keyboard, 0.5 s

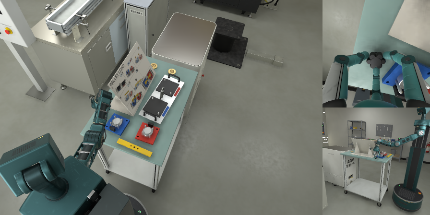R -332 1249 770, 0 100 0, 88 0 -48, 40, tips 0 -29 152, 24 14 152, -24 14 152. Base. Camera 2128, 4 83 55, 100 -5 0

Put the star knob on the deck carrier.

> x20 thumb 0 5 -2 index -8 -4 -3 middle 7 -4 -3
